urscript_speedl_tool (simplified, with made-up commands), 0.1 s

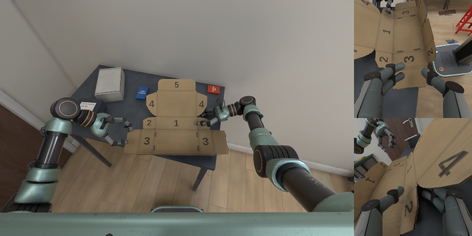R 109 630 429, -93 35 -9, 3 31 95, 36, tips 0 -27 146, 12 26 146, -12 26 147. L -211 568 308, 62 79 3, -14 14 -98, 33, tips 0 26 146, 12 -25 146, -12 -25 146. Base. Head 0 55. Camera 1444, 0 82 57, 100 0 0

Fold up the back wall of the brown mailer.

right: speedl(in_tool([0.011, 0.001, 0.025, 0.05, -0.02, -0.03]), a=5)
right: rq_move(182)
right: set_thumb([0.000, 0.000, 0.000])
right: set_index([0.000, 0.000, 0.000])
right: set_middle([0.000, 0.000, 0.000])
left: speedl(in_tool([0.000, 0.000, 0.000, 0.00, 0.00, 0.00]), a=5)
left: rq_move(187)
left: set_thumb([0.000, 0.000, 0.000])
left: set_index([0.000, 0.000, 0.000])
left: set_middle([0.000, 0.000, 0.000])
set_base([0.000, 0.000, 0.00])
set_head([0.00, 0.00])
